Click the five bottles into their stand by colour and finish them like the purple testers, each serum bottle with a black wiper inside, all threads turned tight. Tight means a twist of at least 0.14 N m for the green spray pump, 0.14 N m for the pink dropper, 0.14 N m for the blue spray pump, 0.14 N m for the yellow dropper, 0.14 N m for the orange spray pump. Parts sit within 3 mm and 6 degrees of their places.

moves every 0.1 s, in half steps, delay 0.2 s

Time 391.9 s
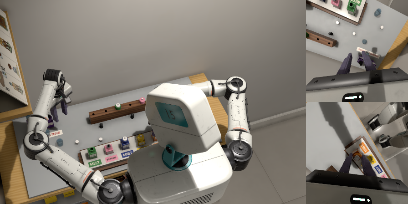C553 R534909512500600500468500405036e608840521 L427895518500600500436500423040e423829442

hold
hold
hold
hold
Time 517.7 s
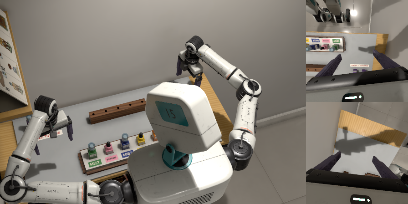C553 R568895570500600500549500413128e622840519 L429876470500600500414500450127e412827399

done
